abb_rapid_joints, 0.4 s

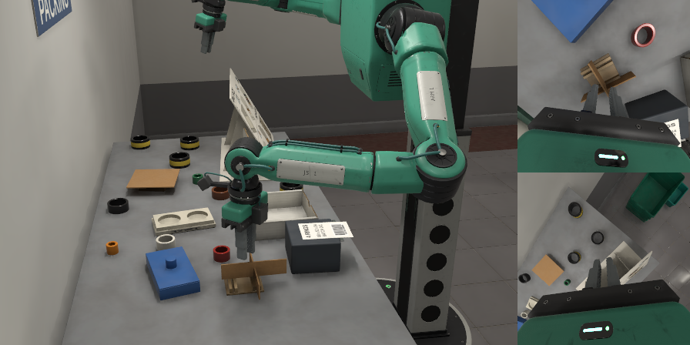R joints 92 66 -81 115 79 -99 86, 550 -383 1152, 20 -18 -96, -64 -77 0, 12. L joints 12 58 -15 99 58 -93 -21, 500 503 881, 1 0 -100, -60 -80 -1, 22. Torso joints 723. Base. Camera 579 1564 1494, -9 -92 -38, -99 11 -2
T_ROB_R: MoveAbsJ [92.1,66.3,-81.3,114.6,79.3,-98.7,86.0], vmax, fine, tool0;
T_ROB_R: g_MoveTo 11.6;
T_ROB_L: MoveAbsJ [12.0,57.8,-14.9,99.2,58.5,-93.4,-21.0], vmax, fine, tool0;
T_ROB_L: g_MoveTo 21.7;
Set_torso [723.4];
Set_base [0.0,0.0,0.0];

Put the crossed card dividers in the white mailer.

T_ROB_L: MoveAbsJ [12.7,61.1,-19.1,101.2,61.4,-90.5,-45.6], vmax, fine, tool0;
